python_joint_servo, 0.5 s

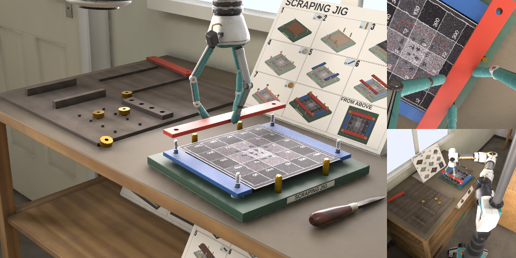R joints 90 113 -94 113 86 -87 -52, 251 -684 89, -3 -4 -100, 61 79 -5, 56, tips 0 -17 201, 37 23 199, -37 23 199. Torso joints 374. Base. Camera -892 -946 508, 90 26 -36, 28 -96 0
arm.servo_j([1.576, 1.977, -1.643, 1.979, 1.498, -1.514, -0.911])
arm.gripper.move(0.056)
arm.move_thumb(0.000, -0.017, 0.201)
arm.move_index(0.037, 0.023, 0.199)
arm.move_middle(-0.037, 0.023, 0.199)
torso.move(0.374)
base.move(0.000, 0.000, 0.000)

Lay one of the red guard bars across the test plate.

arm.servo_j([1.569, 1.973, -1.655, 1.978, 1.490, -1.497, -0.909])
arm.gripper.move(0.041)
arm.move_thumb(0.000, 0.000, 0.196)
arm.move_index(0.034, 0.010, 0.198)
arm.move_middle(-0.033, 0.009, 0.198)
